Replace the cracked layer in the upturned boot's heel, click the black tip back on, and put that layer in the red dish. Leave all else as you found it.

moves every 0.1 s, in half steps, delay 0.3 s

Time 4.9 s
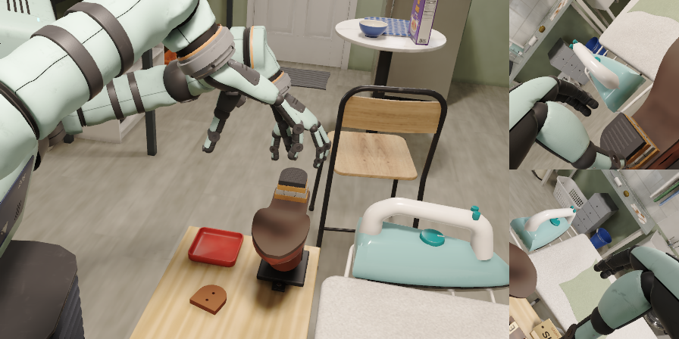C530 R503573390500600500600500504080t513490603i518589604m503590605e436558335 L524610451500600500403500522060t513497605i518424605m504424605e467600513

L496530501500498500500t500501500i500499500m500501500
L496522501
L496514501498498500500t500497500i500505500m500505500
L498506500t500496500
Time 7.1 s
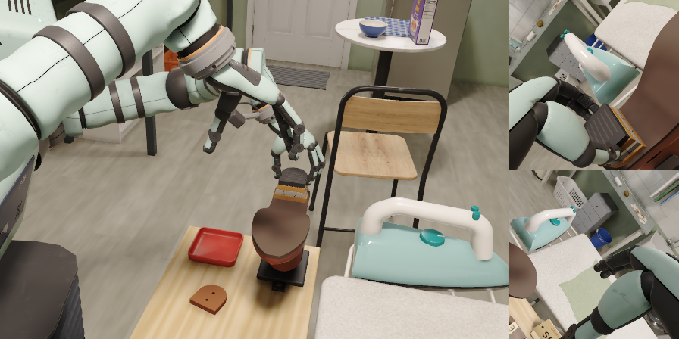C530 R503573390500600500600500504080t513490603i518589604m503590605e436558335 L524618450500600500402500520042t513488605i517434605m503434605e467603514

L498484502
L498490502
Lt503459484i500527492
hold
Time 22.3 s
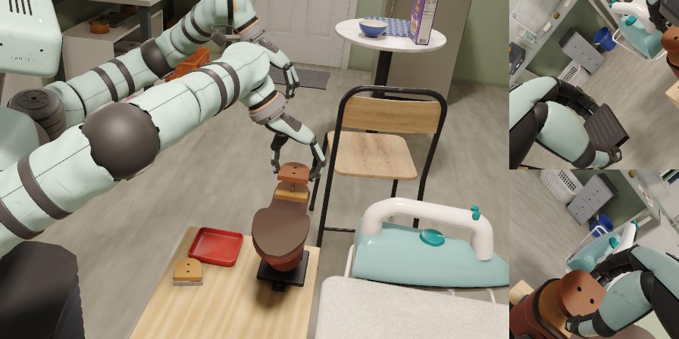C530 R524616451500600500598500481049t513510605i518571605m503572605e463573390 L514600496500600500402500520043t512489604i517434606m503434605e448599543

R498502496500502500500
R498504496
R496506497
R496508497
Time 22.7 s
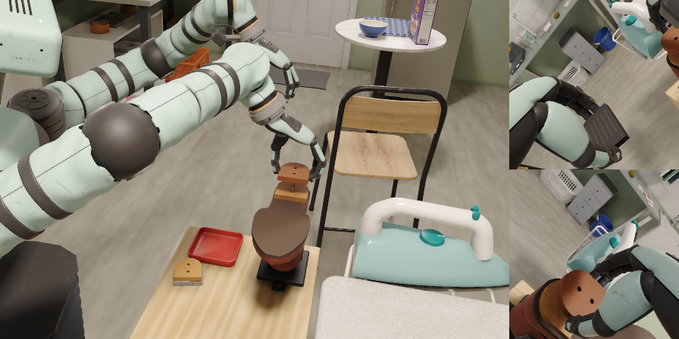C530 R524617451500600500598500480049t513510605i518571605m503572605e463573390 L514600496500600500402500520043t512489604i517434606m503434605e448599543

R498508498
R498506498
R498506498
R498506496
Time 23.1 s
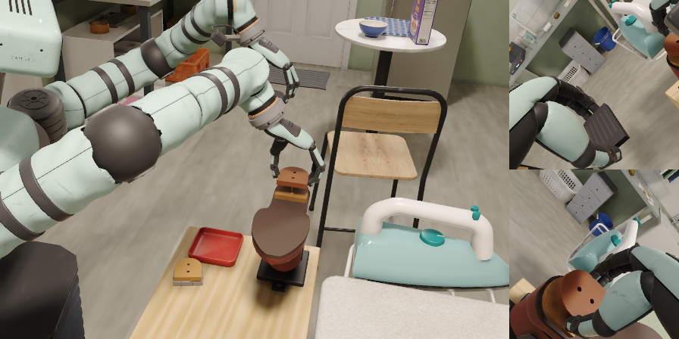C530 R524619451500600500598500480049t513510605i518571605m503572605e463574390 L514600496500600500402500520043t512489604i517434606m503434605e448599543

R498508496
R498508498
R498508498
R498508496
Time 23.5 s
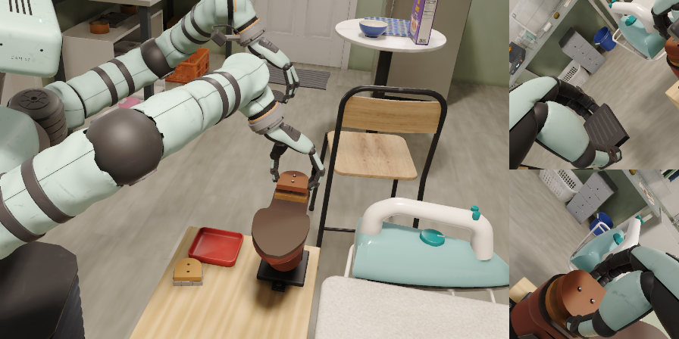C530 R524621451500600500598500480049t513510605i518571605m503572605e464575389 L514600496500600500402500520043t512489604i517434606m503434605e448599543

R498506496
hold
hold
R498500498t500508499i499495500m500497500
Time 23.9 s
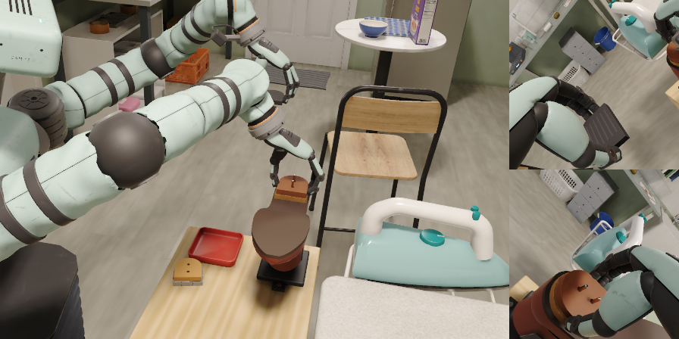C530 R524624451500600500598500480049t513510605i518571605m503572605e464576389 L514600496500600500402500520043t512489604i517434606m503434605e448599543

R498502498t500499500i500499500m500499500
R498500498i500501500m500501500
R496496499t500499500i500502500m500502500
R496480497t500499500i500503500m500503500
R496460497t500498500i500503500m500503500
R486438498t500493500i500505500m500506500
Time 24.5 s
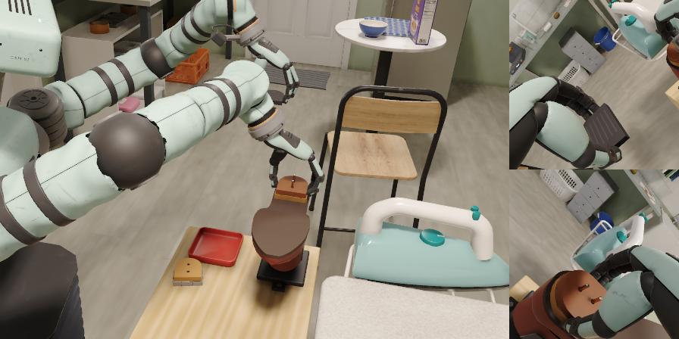C530 R524624451500600500598500480052t513507604i518572605m503572605e464576389 L514600496500600500402500520043t512489604i517434606m503434605e448599543

R469428496502498500500t500496500i500501500m500501500e485474496
R441450493502494500500e487470475
R414478491500492500500i500499500e485468464
R402490490500492500500e485472460
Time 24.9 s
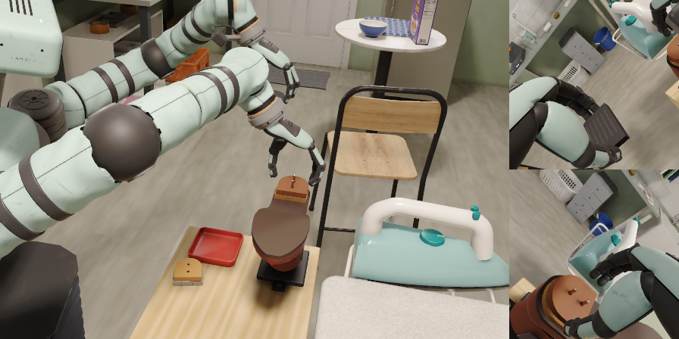C530 R522614451500600500598500480061t513504605i518577605m503577605e461570388 L514600496500600500402500520043t512489604i517434606m503434605e448599543

R398496491500492500500
R402508490500490500500
R407526486500490502500
R425550479500490502500
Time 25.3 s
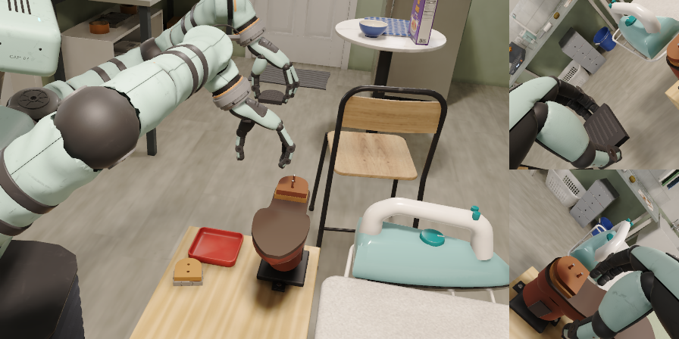C530 R504610450501600501599499486060t513503604i518576605m503576605e457563379 L514600496500600500402500520043t512489604i517434606m503434605e448599543

R446572475500488502500
R464586474500488502500
R475590475498490502500
R477590475498490502500
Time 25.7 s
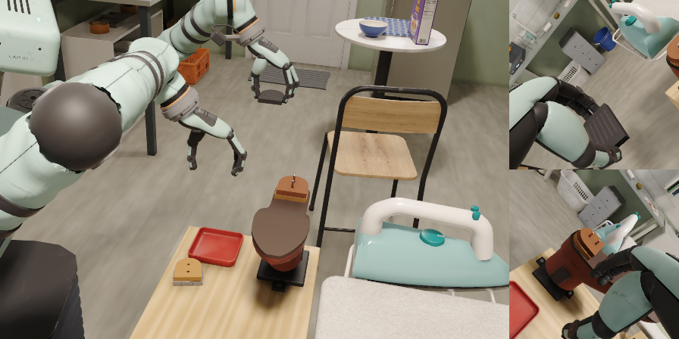C530 R486618446501600501600499494060t513503604i518576605m503576605e457563372 L514600496500600500402500520043t512489604i517434606m503434605e448599543

R479590474500490502500
R481586476500490502500
R483580478500492500500
R488560485500496500500
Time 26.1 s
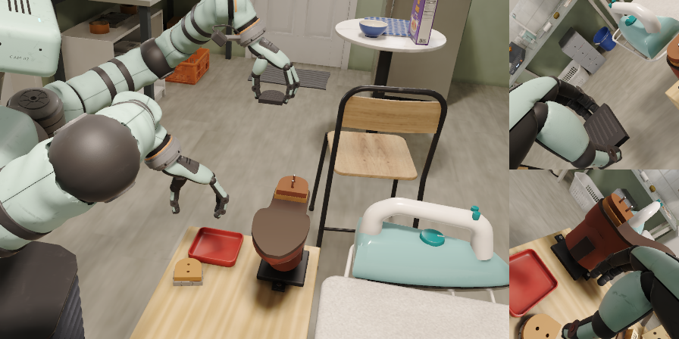C530 R481639441500600500600500502060t513503604i518576605m503576605e463571369 L514600496500600500402500520043t512489604i517434606m503434605e448599543

R493538493500498500500
R496516497
R498502498
hold
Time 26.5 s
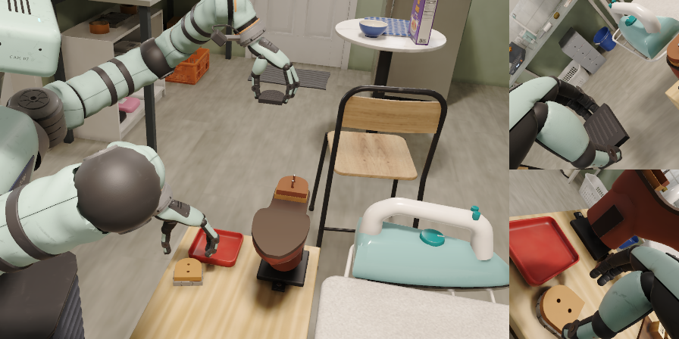C530 R478654437500600500600500507060t513503604i518576605m503576605e467578370 L514600496500600500402500520043t512489604i517434606m503434605e448599543

hold
R500512498t500501500i500499500e510520499
R500526500t500505500i500496500m500498500
R500530500t500502500i500498500
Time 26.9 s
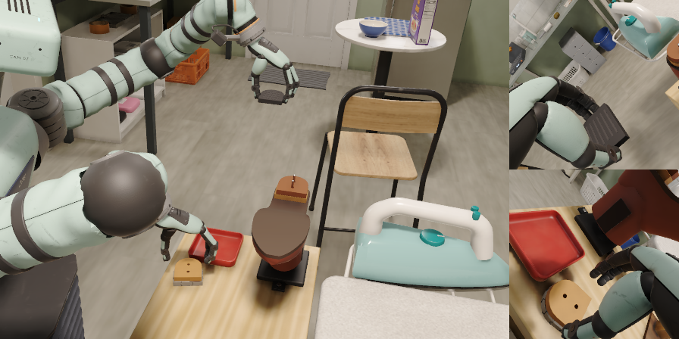C530 R478656437500600500600500507060t513503604i518576605m503576605e468579370 L514600496500600500402500520043t512489604i517434606m503434605e448599543

R500526500t500505500i500496500m500498500
R500516498t500502500m500498500
Rt500505500i500495500m500495500
R498498498t500504500i500495500
